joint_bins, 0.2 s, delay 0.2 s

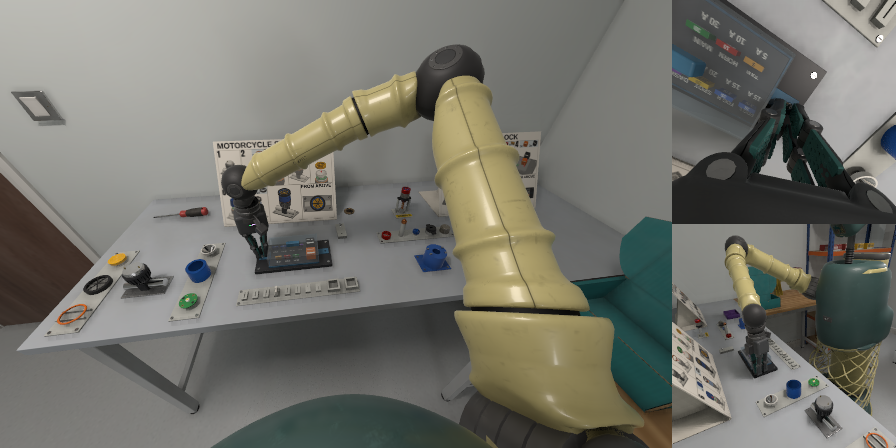R joints 123 20 54 107 117 62 68, 678 23 32, 0 0 -100, -4 100 0, 10. Torso joints 494. Base. Head -20 39. Camera 131 -29 534, 73 -27 -63, -34 -94 0

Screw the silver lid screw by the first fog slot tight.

120 130 139 129 119 136 49 42 128 128 128 128 128 128
